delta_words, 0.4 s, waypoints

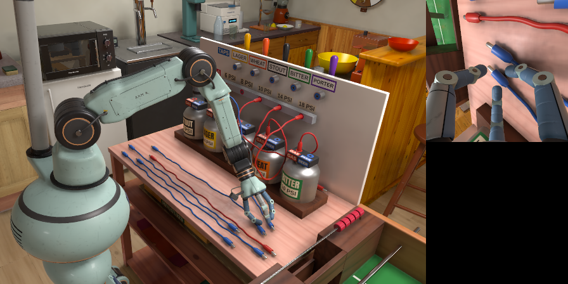R 201 813 966, 42 73 -54, -9 63 78, 34, tips 0 -26 147, 20 11 146, -22 13 146. Base. Camera 844, 1 47 88, 100 -3 0

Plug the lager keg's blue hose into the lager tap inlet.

R right 8 up 13 away 11 tipnear 7 tipleft 9 open 3t500500500i503502501m500500500 B500500500
